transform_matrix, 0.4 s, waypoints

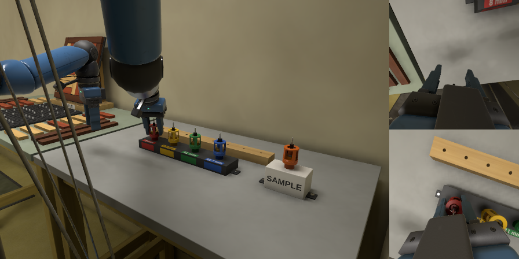R 471 155 914, 31 18 -94, 50 -87 0, 35. L 312 275 953, 0 0 -100, -34 -94 0, 60. Base. Camera -166 -515 1203, 76 58 -30, 61 -79 0
right matrix: 0.812 0.497 0.306 0.471 0.465 -0.868 0.175 0.155 0.352 0.000 -0.936 0.914; gripper: 0.035
left matrix: 0.940 -0.342 0.004 0.312 -0.342 -0.940 0.000 0.275 0.004 -0.002 -1.000 0.953; gripper: 0.060
base: 0.000 0.000 0.000

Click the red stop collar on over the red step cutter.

right matrix: 0.815 0.498 0.296 0.472 0.468 -0.867 0.171 0.155 0.342 -0.001 -0.940 0.917; gripper: 0.000
left matrix: 0.940 -0.342 0.001 0.314 -0.342 -0.940 0.000 0.276 0.001 -0.001 -1.000 0.953
